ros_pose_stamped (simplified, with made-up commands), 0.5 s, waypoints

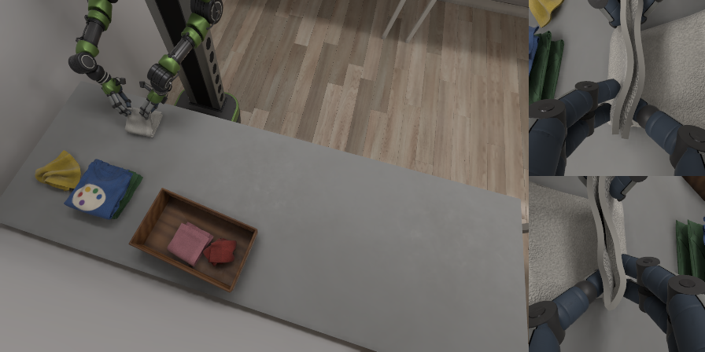R 431 -54 864, 53 58 -63, 74 6 67, 3, tips 0 -13 147, 12 8 149, -12 8 148. L 424 38 866, 61 -48 -63, -74 -6 -67, 2, tips 0 12 147, 12 -6 147, -12 -8 148. Base. Camera 894 734 1835, -33 -9 -94, -28 96 1
right_pose: {position: {x: 0.4309, y: -0.0542, z: 0.8645}, orientation: {x: 0.535, y: 0.726, z: 0.430, w: 0.046}}
right_gripper: {position: 0.0033}
right_thumb: {thumb_x: 0.0000, thumb_y: -0.0126, thumb_z: 0.1475}
right_index: {index_x: 0.0115, index_y: 0.0076, index_z: 0.1488}
right_middle: {middle_x: -0.0115, middle_y: 0.0080, middle_z: 0.1483}
left_pose: {position: {x: 0.4238, y: 0.0379, z: 0.8662}, orientation: {x: -0.592, y: 0.680, z: -0.425, w: 0.080}}
left_gripper: {position: 0.0022}
left_thumb: {thumb_x: 0.0000, thumb_y: 0.0122, thumb_z: 0.1468}
left_index: {index_x: 0.0115, index_y: -0.0058, index_z: 0.1474}
left_middle: {middle_x: -0.0115, middle_y: -0.0084, middle_z: 0.1481}
base: {forward: 0.0000, left: 0.0000, turn_left: 0.000}

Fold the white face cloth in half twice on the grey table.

right_pose: {position: {x: 0.4098, y: -0.0558, z: 0.8469}, orientation: {x: 0.515, y: 0.723, z: 0.455, w: 0.076}}
right_gripper: {position: 0.0000}
right_thumb: {thumb_x: 0.0000, thumb_y: -0.0011, thumb_z: 0.1427}
right_index: {index_x: 0.0115, index_y: -0.0018, index_z: 0.1445}
right_middle: {middle_x: -0.0115, middle_y: -0.0001, middle_z: 0.1451}
left_pose: {position: {x: 0.4037, y: 0.0366, z: 0.8490}, orientation: {x: -0.572, y: 0.677, z: -0.450, w: 0.112}}
left_gripper: {position: 0.0000}
left_thumb: {thumb_x: 0.0000, thumb_y: 0.0027, thumb_z: 0.1431}
left_index: {index_x: 0.0115, index_y: 0.0006, index_z: 0.1444}
left_middle: {middle_x: -0.0115, middle_y: -0.0010, middle_z: 0.1444}
base: {forward: -0.0002, left: 0.0000, turn_left: 0.000}
